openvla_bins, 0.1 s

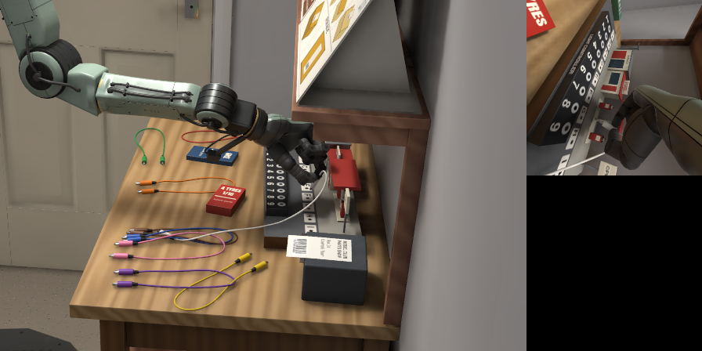R 115 6 1751, 66 74 -9, 50 -35 79, 0, tips 22 41 128, 25 65 131, 8 54 76, -13 51 67. Camera 866, 5 -90 -44

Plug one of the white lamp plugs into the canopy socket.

129 133 130 128 128 128 0 128 128 128 128 128 128 128 128 128 128 128 128
